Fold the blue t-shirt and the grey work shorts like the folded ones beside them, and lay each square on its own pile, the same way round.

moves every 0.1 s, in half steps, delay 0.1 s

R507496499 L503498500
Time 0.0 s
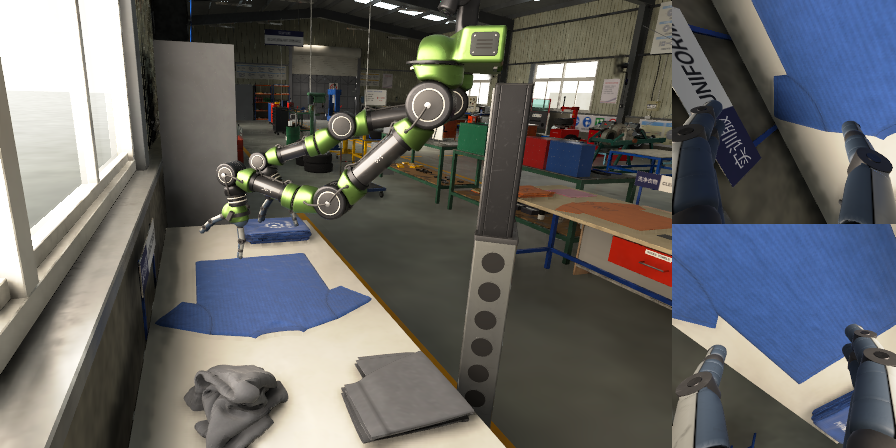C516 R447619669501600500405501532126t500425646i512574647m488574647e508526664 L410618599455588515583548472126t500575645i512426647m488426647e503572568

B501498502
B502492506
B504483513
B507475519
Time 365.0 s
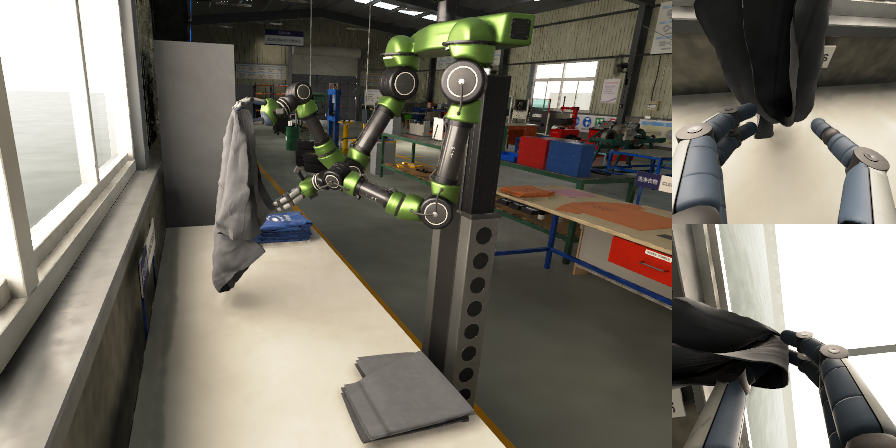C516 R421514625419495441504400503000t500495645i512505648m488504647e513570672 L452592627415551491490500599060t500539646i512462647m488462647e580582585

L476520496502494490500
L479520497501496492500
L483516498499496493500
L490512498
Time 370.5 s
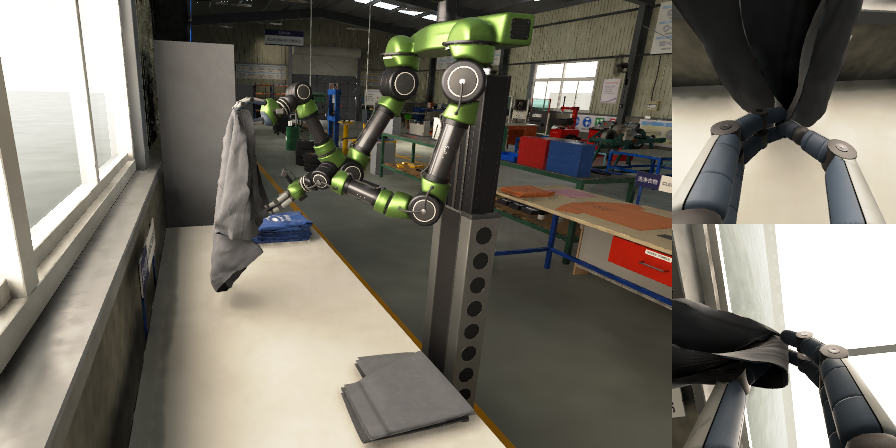C516 R421514625419495441504400503000t500495645i512505648m488504647e513570672 L445595625419557488486500599000t500502640i512494644m488494644e573581587

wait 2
R503498500499500498500 L503498497
R501498502496502495500 L504498486497502500500
R498500504492504494500 L505496475492504499500
R495504507488506489500 L506494464487506500500
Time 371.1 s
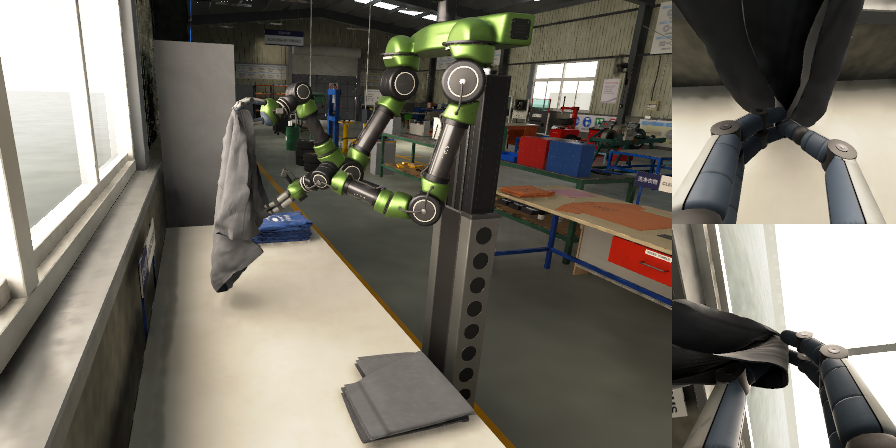C516 R421514625419495442502400505000t500495645i512505648m488504647e513570672 L445595624419557488487502599000t500502640i512494644m488494644e574581587

R495506509487508487500 L506490456484508500500
R493508511484508484500 L506490451482508500500
R492508512483510483500 L505488447480508498500i500517491
R490510513482510481500 L505486444477508498500
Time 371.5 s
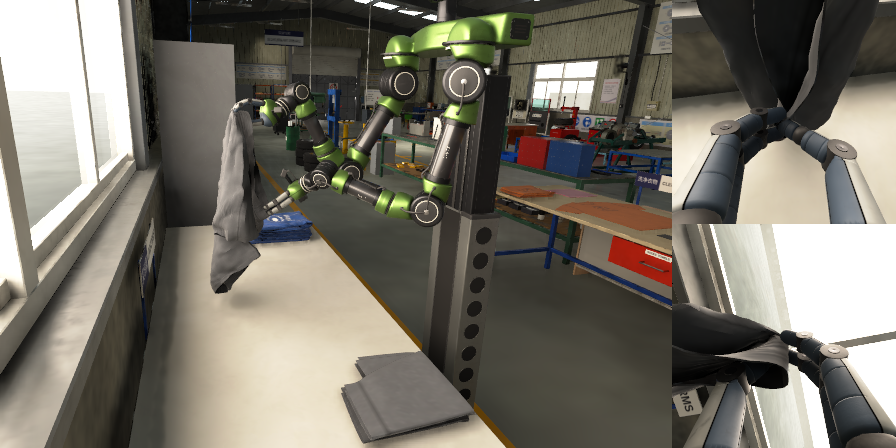C516 R419516627416497446495401513000t500495645i512505648m488504647e513570673 L446594616419556486491511599000t500502640i512494644m488494644e574581585

R492512512480510482500 L504484439477508498500
R492514512479512481500 L505482437475510498500
R492516512478512479500 L503480435475510498500
R492518512478512477500 L503478435473510499500
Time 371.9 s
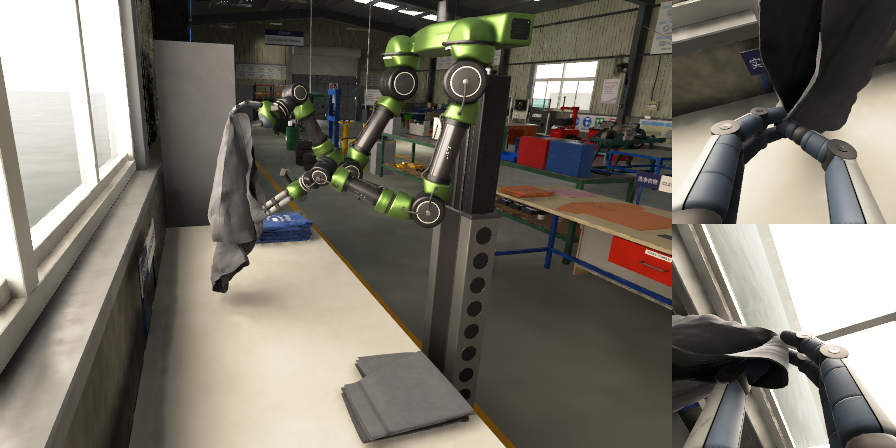C516 R417518629413501451486404524000t500495645i512505648m488504647e513570674 L446592606419555483496524597000t500502640i512494644m488494644e574581584

R492520512478512477500 L502476433473512499500
R492522512477512478500 L502474431472512497500
R490524510475514476500 L501474429472512497500
R492528509474514475500 L501472429470512499500
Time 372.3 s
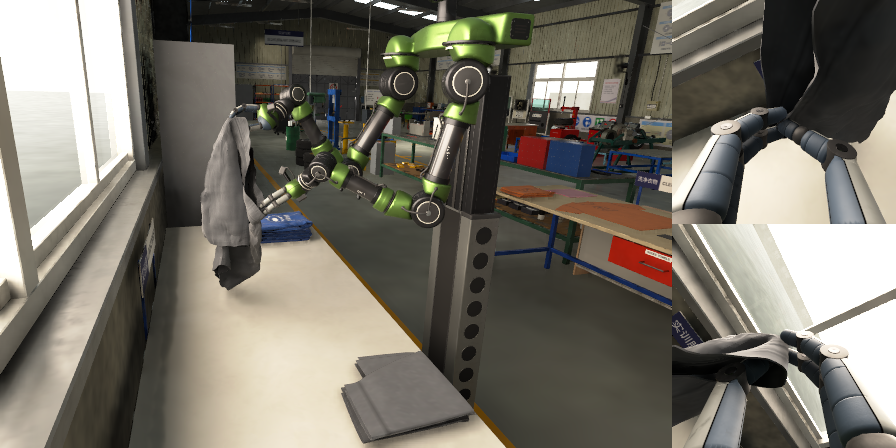C516 R415522631410506457476410537000t500496645i512505648m488504647e513570675 L446588596418554481503538592000t500502640i512495644m488494644e572581583

R494530508474514475500 L501470429469512497500
R495530507474514475500 L500468430469512497500
R495532507474514475500 L498464432469512497500
R495532507474514475500 L498464432469512497500
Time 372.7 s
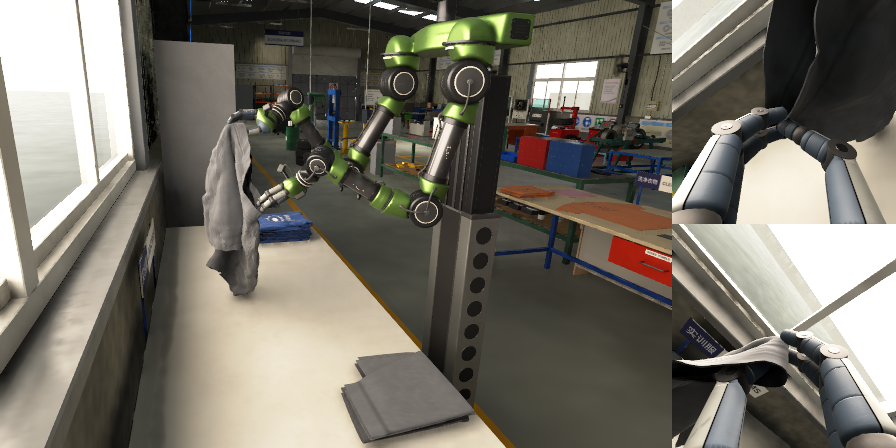C516 R414527632408513462468419550000t500496645i512505648m488504647e514571675 L445584586417551478509551585000t500502640i512495643m488494644e570580582

R495534504474514475500 L497464433469512497500
R497536503474512475500 L495462434470512499500
R497536503474514475500 L496460436470512499500
R498538501474514475500 L496460439470512499500
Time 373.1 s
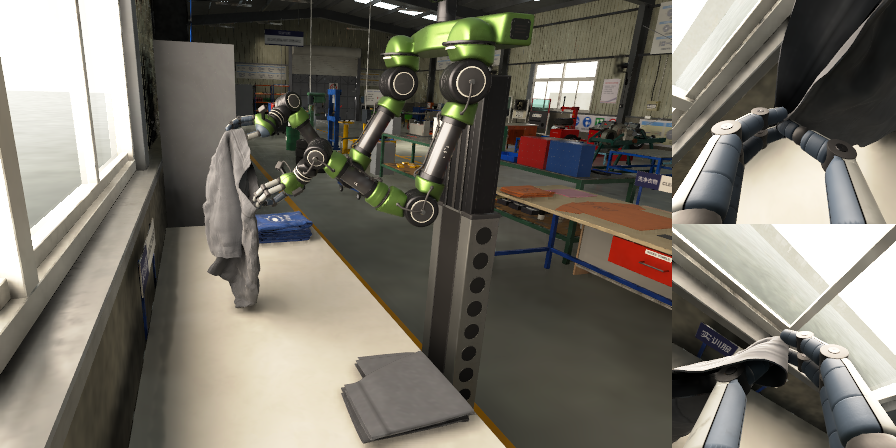C516 R412534633408522467461434565000t500496645i512505648m488504647e515572676 L444578574416548475516566573000t500502640i512495643m488494644e565579579

R498538501474514475500 L494458440469512497500
R499538498474512475500 L494458443469512497500
R500538497475512476500 L493458444470512499500
R502538496477512478500 L492460447473510499500
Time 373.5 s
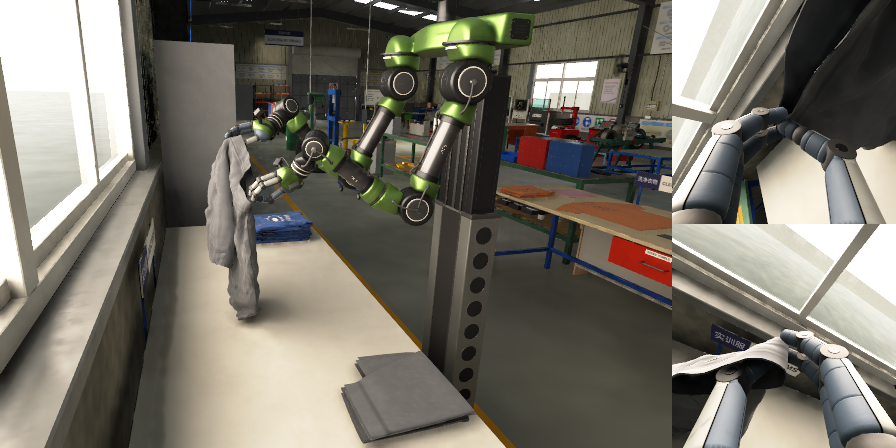C516 R411540633409530470458450576000t500496645i512505648m488504647e517573677 L443571564415545473522577560000t500502640i512495643m488494644e560577577

R502538496478512477500 L492460450473510499500
R502538493479512478500 L492460455473510499500
R502538493479512478500 L491460458475510498500
R504536492479510481500 L491460461476510499500
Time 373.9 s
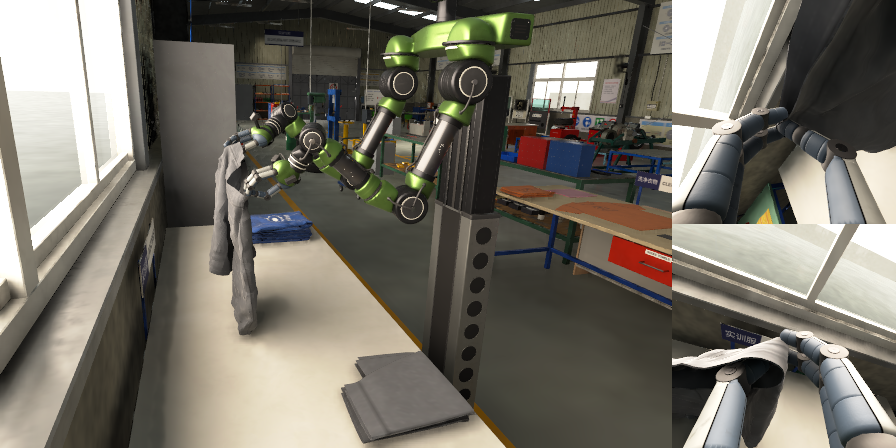C516 R411547632412538472458464584000t500496645i512505648m488504646e519574677 L441565557414542472526584547000t500502640i512495643m488494644e556575575

R504534492480510482500 L494464464477508498500
R504532492482508484500 L492464468479508499500
R505528491484508484500 L494468471480508498500
R506526492486508486500 L494468474482506500500
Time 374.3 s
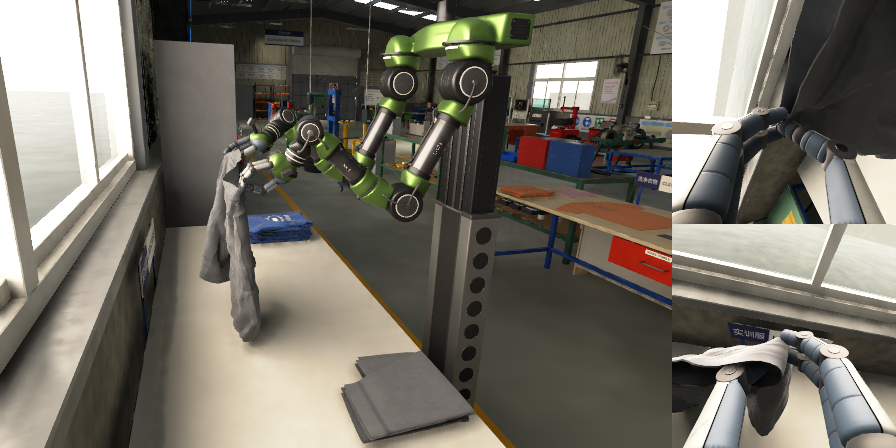C516 R411552631414543472460476588000t500496645i512505648m488504646e520574678 L439560552413540472528589537000t500502640i512496643m488494644e552574574

R506524492487508487500 L495472478484506500500
L497480484i500516492
R503508497493502495500 L499488493494502499500
Lm500518490
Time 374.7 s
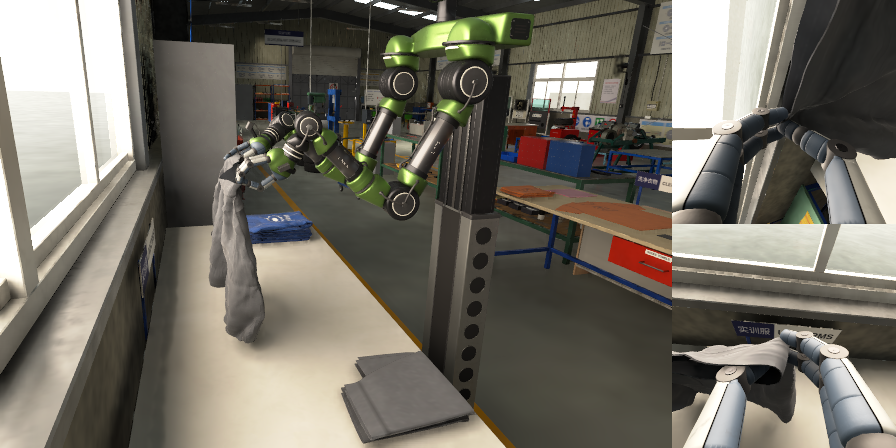C516 R412556629416547473462484591000t500496645i512505648m488504646e522575678 L438556548412538471530591529000t500502640i512496643m488495644e549572573

R503498500 Lt500481488
R503496500500500500500
hold
hold
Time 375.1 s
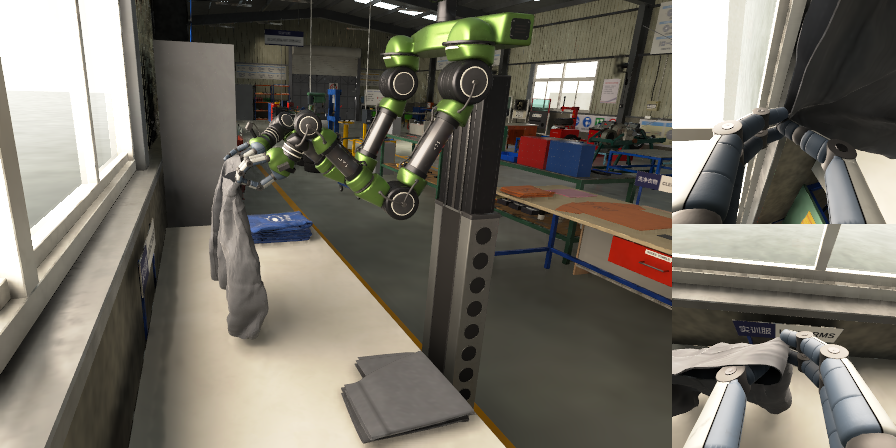C516 R412556629416547472462485591000t500496645i512505648m488504646e522575678 L438556548412538471530591528000t500502640i512496643m488495644e549572573

hold
hold
hold
R504498502
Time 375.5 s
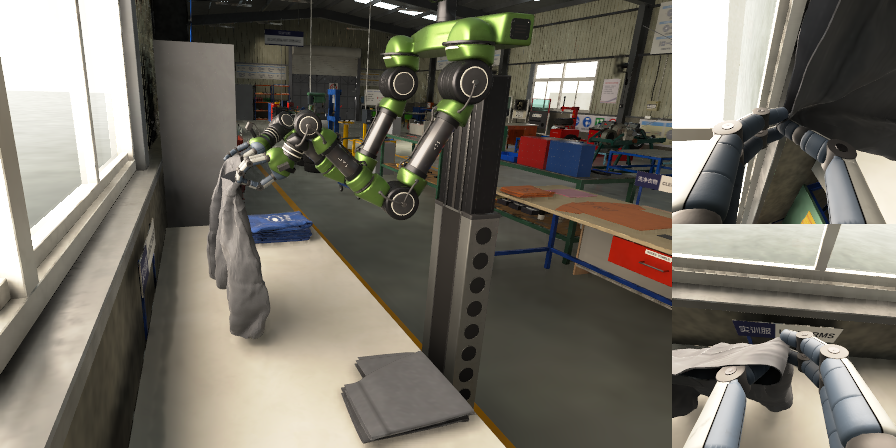C516 R412556629416547472462485591000t500496645i512505648m488504646e522575678 L438556548412538471530591528000t500502640i512496643m488495644e549572573

hold
hold
hold
R503498500
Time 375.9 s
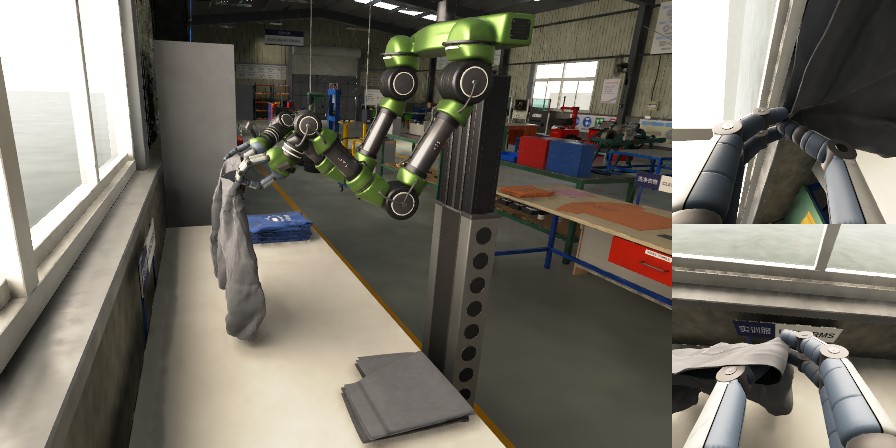C516 R412556629416547472462485591000t500496645i512505648m488504646e522575678 L438556548412538471530591528000t500502640i512496643m488495644e549572573

hold
hold
hold
hold
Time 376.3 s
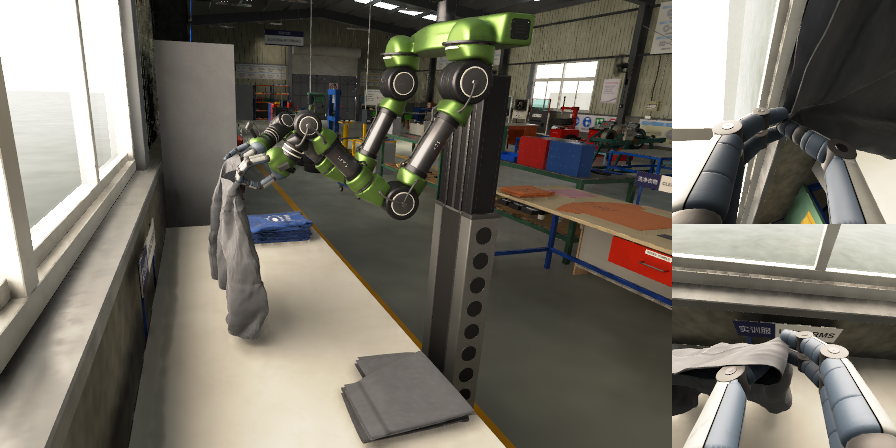C516 R412556629416547472462485591000t500496645i512505648m488504646e522575678 L438556548412538471530591528000t500502640i512496643m488495644e549572573

hold
hold
hold
hold
